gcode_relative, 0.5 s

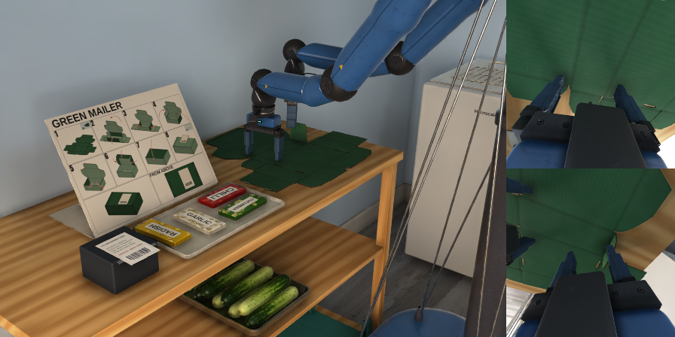R 607 -53 85, 0 4 -100, 56 -83 -3, 57. L 601 96 22, -1 0 -100, -99 -14 1, 94. Base. Camera -525 1486 731, 59 -70 -39, -77 -64 0

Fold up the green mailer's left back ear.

T1 G91 G1 X3.5 Y-21.1 Z-16.2 A-2.0 B-0.4 C50.1 S94.0
T2 G91 G1 X-0.7 Y34.2 Z11.3 A-2.0 B2.9 C40.4 S35.7
